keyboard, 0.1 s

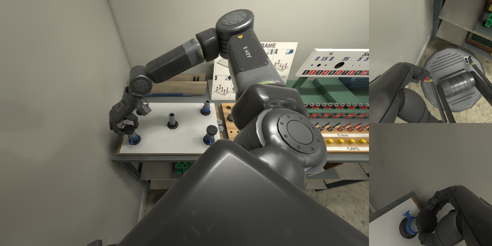R -223 474 308, 0 100 1, -91 1 -42, 38, tips 14 19 124, 24 72 126, 6 72 125, -10 40 60, -21 39 54. L -177 629 -106, 68 71 -17, 56 -66 -51, 96, tips 15 12 123, 21 -106 124, 4 -106 125, -13 -107 122, -28 -104 102. Base. Head -46 54. Camera 1417, 1 81 58, 100 -1 0

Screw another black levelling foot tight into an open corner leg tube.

R> e6 x15
